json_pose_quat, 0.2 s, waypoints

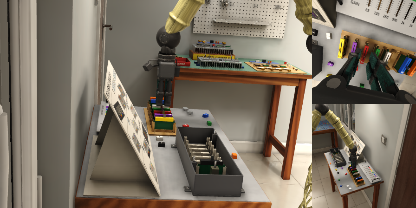R 422 -693 98, 0 0 -100, -81 -58 0, 25. Camera 1751 53 517, -83 -48 -28, -52 85 7
{"arm": {"position": [0.422, -0.693, 0.098], "rotation": [0.002, 0.889, -0.457, 0.000], "gripper": 0.025}}

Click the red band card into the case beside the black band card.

{"arm": {"position": [0.421, -0.693, 0.075]}}
